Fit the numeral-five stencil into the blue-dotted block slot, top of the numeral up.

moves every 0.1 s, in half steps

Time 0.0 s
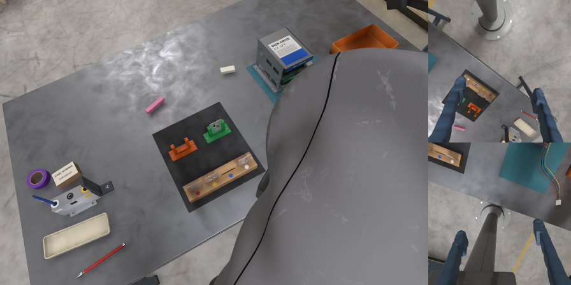C564 R578603318500600500555500584124e630559379 L518592262500600500445500416124e483561194

L500500500500500500488
L494506511498496496500
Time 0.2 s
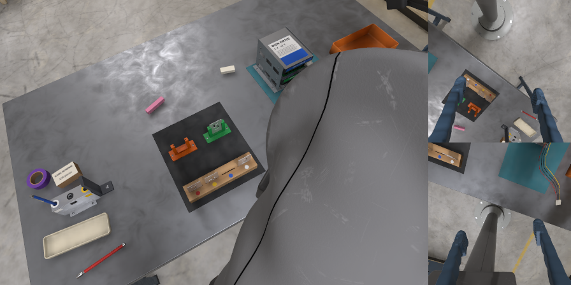C564 R578603318500600500555500584124e630559379 L518592262500600500445500416124e483561194

L486516528497488493475e498498516
L474530555492478486500e494504536
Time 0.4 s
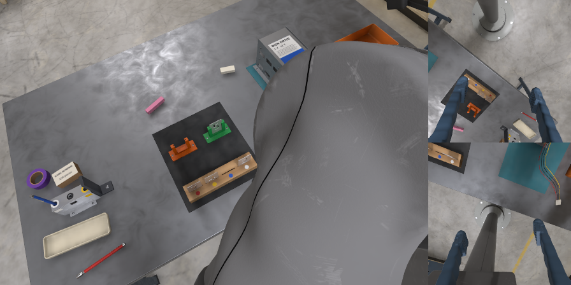C564 R578603318500600500555500584124e630559379 L517593264502600499448500415106e483561195

L463544578488468479470
L456554597489462474500
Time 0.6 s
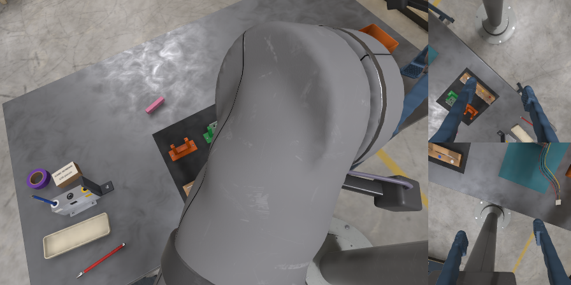C564 R578603318500600500555500584124e630559379 L514596270508600496455500410087e482561199

L451564605490458472487
L450568608491458471500
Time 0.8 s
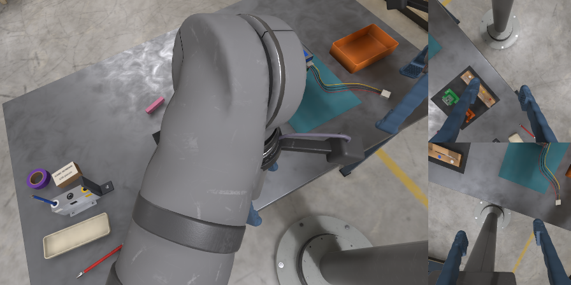C564 R578603318500600500555500584124e630559379 L510601279517598494466500406075e481564205

L449572611493456470486
L449576611495456469500
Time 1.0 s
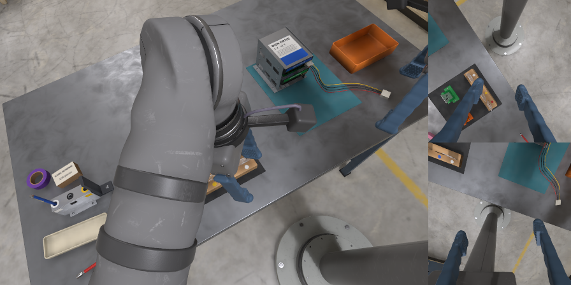C564 R578603318500600500555500584124e630559379 L506606287525597494477500403062e480568211

L450580612495456469487
L448582613498456470500e499578577
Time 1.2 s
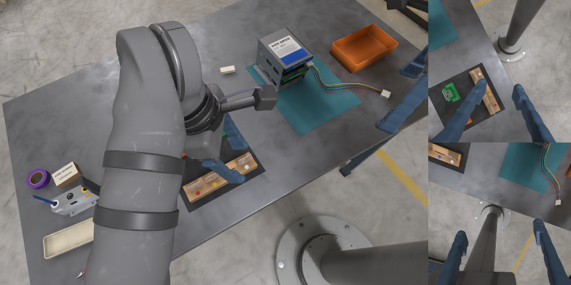C564 R578603318500600500555500584124e630559379 L503612296534594495488499401050e480573217

L449584615499456470487
L448588613503456468500
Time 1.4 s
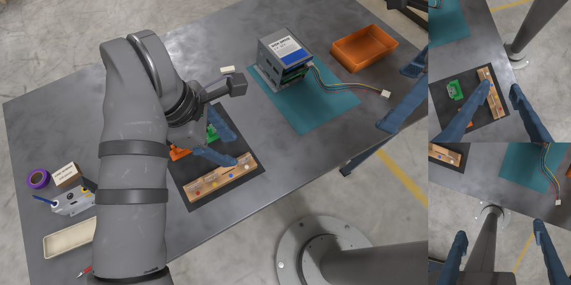C564 R578603318500600500555500584124e630559379 L499619305542591499499499400037e480578223

L448590613506456469500
L449594615506456469500
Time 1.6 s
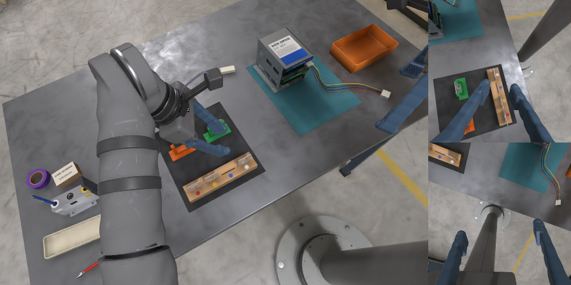C564 R578603318500600500555500584124e630559379 L495625313550587505511499401037e481584229

L447596616508454470500
L447600616511454471500
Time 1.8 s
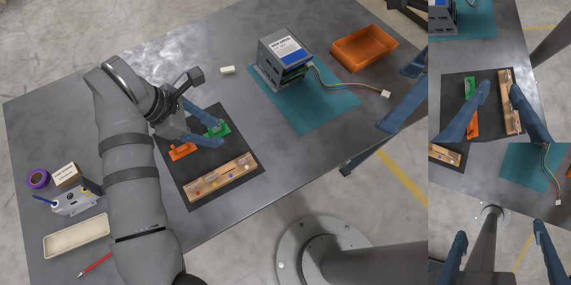C564 R578603318500600500555500584124e630559379 L491633322556582512522499403037e483590236

L445602617511454471500
L451594605513460475500
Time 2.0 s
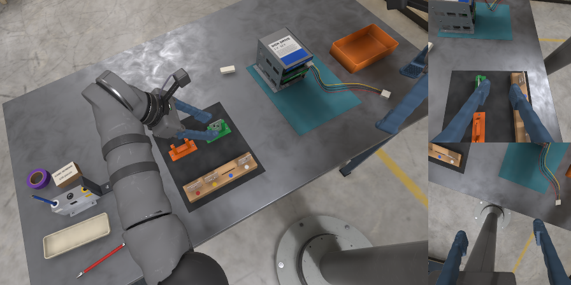C564 R578603318500600500555500584124e630559379 L487640331561577521533499406037e486595242

L461580588511466480500
L472556561509476487500
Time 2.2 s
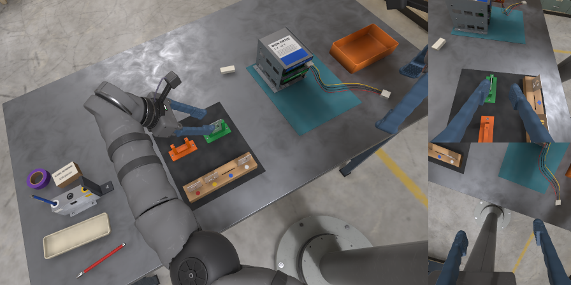C564 R578603318500600500555500584124e630559379 L484647338563572528541499409037e490599249

hold
hold
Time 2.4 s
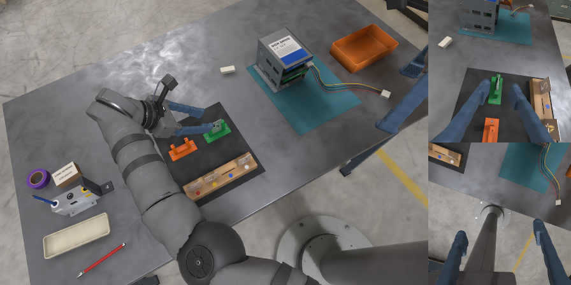C564 R578603318500600500555500584124e630559379 L483649340563571531545500411037e492600253

L496504506
hold
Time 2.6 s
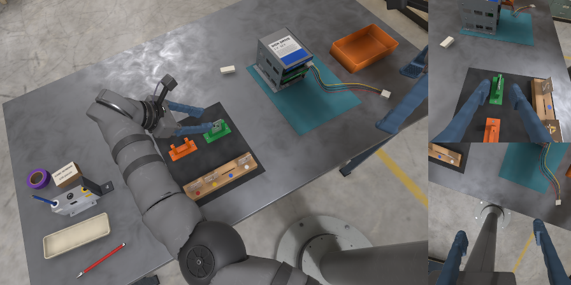C564 R578603318500600500555500584124e630559379 L483649341563571532545500411037e492600253

hold
L501504502500498500479
L511516506
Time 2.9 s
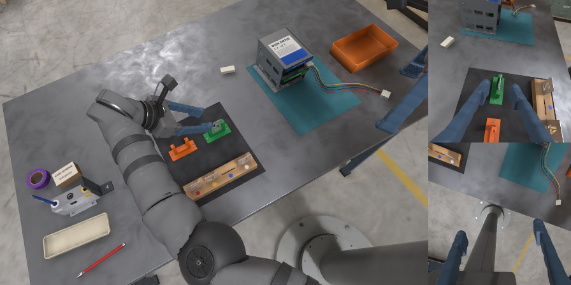C564 R578603318500600500555500584124e630559379 L483649341563571532545500411037e492601253

L525534511
L535548515500498500500
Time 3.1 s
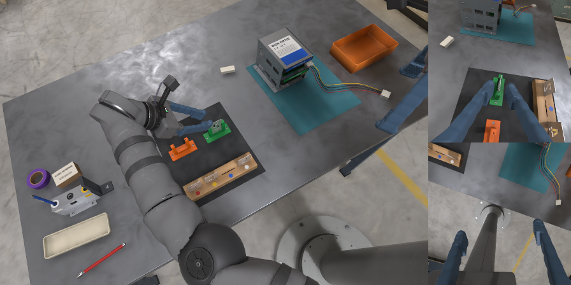C564 R578603318500600500555500584124e630559379 L484651341563571532546500411017e492602253

L538552516
L533546516
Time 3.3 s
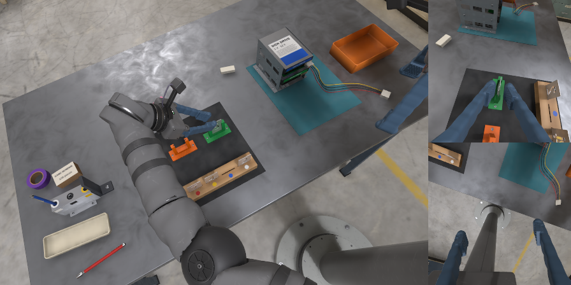C564 R578603318500600500555500584124e630559379 L487655343563571533546500411016e493605252

L526534515
L520524511
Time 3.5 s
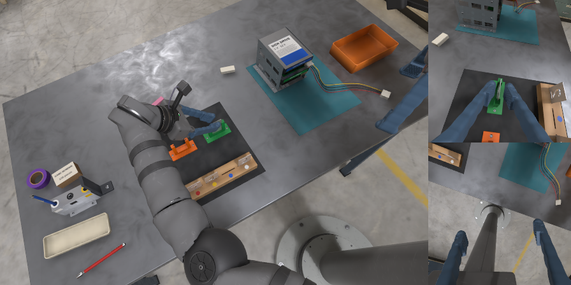C564 R578603318500600500555500584124e630559379 L490659344563571533546500411016e493608252

hold
hold
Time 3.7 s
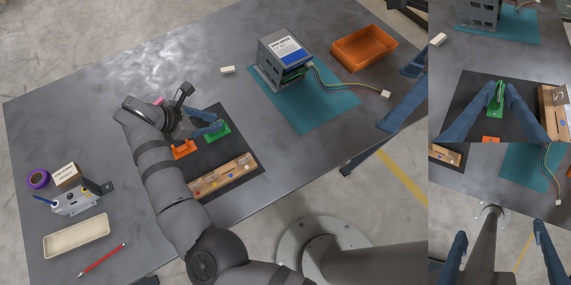C564 R578603318500600500555500584124e630559379 L491660344563571533547500411016e493609252

hold
L500502500
L500502500500500500484
